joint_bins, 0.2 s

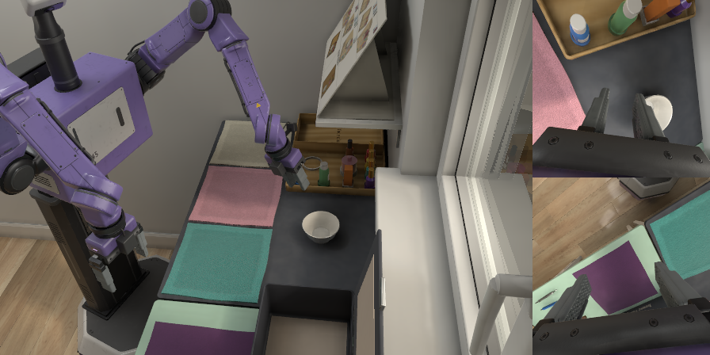R joints 170 0 -7 119 18 -59 8, 427 -285 999, 0 0 -100, 0 100 0, 94. L joints 135 14 19 101 -55 -45 -31, 569 234 873, 29 20 -94, 95 -16 26, 36. Torso joints 701. Base. Camera 1075 -710 1829, -41 63 -66, 87 49 -7

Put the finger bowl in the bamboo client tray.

128 128 128 128 128 129 128 255 121 112 128 111 160 144 129 97 129 128 128 128
